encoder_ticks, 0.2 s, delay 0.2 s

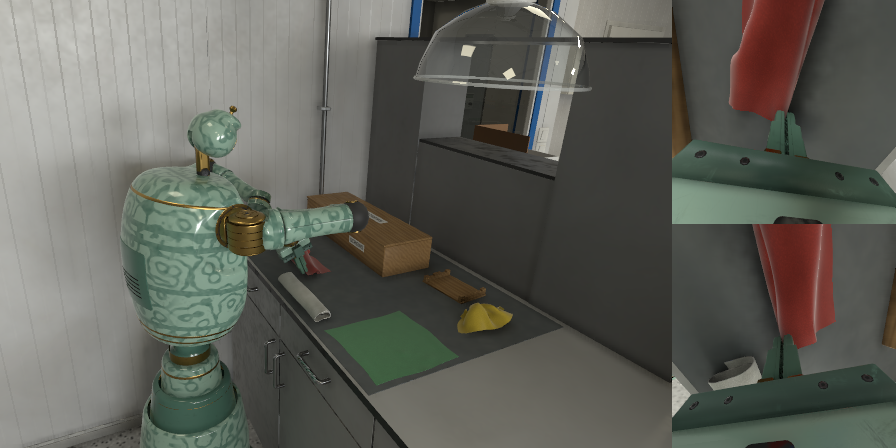R joints 101 18 -108 125 -150 105 0, 401 -61 928, 37 -9 -92, 90 -21 39, 2. L joints 97 45 -105 127 -148 84 -37, 454 151 928, 39 -9 -92, -90 19 -40, 2. Torso joints 316. Base. Camera -532 -1219 1644, 64 69 -34, 74 -67 5
3193,2258,819,3465,339,3242,2048,2,3156,2565,849,3493,368,3001,1625,2,316,0,0,2048

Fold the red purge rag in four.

3218,2225,770,3486,328,3224,2122,1,3142,2579,833,3530,310,3003,1660,0,317,0,0,2048
